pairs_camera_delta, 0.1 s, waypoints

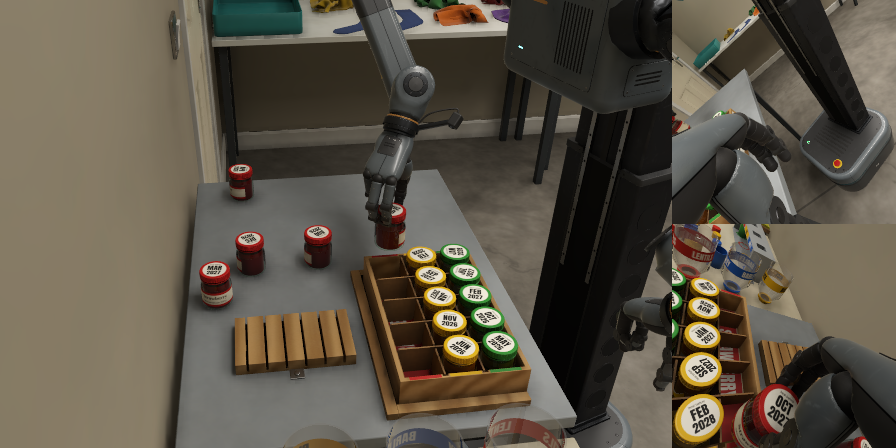R 99 -26 1213, 0 84 54, -51 46 -73, 47, tips 17 15 124, 26 79 125, 6 77 125, -13 42 57. L 440 194 945, -1 85 53, 13 53 -84, 60, tips 16 -8 124, 27 -85 125, 6 -85 125, -13 -40 67. Camera 793, 0 -85 -53

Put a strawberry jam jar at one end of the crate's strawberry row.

R: position x=-2 y=+11 z=-18 rotation rx=-0.4 ry=+5.7 rz=+4.1 grip=-14 thumb thumb_x=+2 thumb_y=+21 thumb_z=-3 index index_x=-1 index_y=-10 index_z=-1 middle middle_x=+0 middle_y=-10 middle_z=-2 ring ring_x=+0 ring_y=-1 ring_z=+0 | L: position x=+0 y=+0 z=+0 rotation rx=+0.1 ry=+0.0 rz=+0.3 grip=+1 thumb thumb_x=+0 thumb_y=+0 thumb_z=+0 index index_x=+0 index_y=+0 index_z=+0 middle middle_x=+0 middle_y=+0 middle_z=+0 ring ring_x=+0 ring_y=+0 ring_z=+0
